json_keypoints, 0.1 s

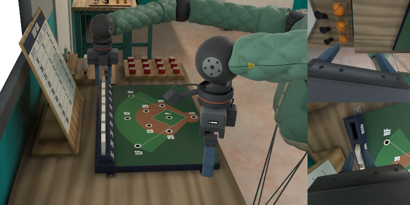R 805 -64 906, 0 0 -100, -97 -24 0, 31. L 419 592 1062, 0 0 -100, 0 -100 0, 110. Base. Camera 457 1313 1538, 10 -89 -45, -99 -13 4
{"right": {"points": [804.9, -63.4, 1026.4, 829.9, -57.5, 906.4, 780.2, -69.6, 906.4]}, "left": {"points": [419.8, 592.0, 1181.8, 419.5, 526.7, 1062.0, 419.4, 656.7, 1061.7]}, "base": [0.0, 0.0, 0.000]}

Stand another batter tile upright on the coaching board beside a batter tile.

{"right": {"points": [805.6, -70.6, 1057.9, 830.7, -64.6, 938.0, 780.9, -76.8, 937.9]}, "left": {"points": [419.6, 592.4, 1181.8, 419.4, 527.0, 1062.0, 419.3, 657.0, 1061.6]}, "base": [0.0, 0.1, 0.000]}
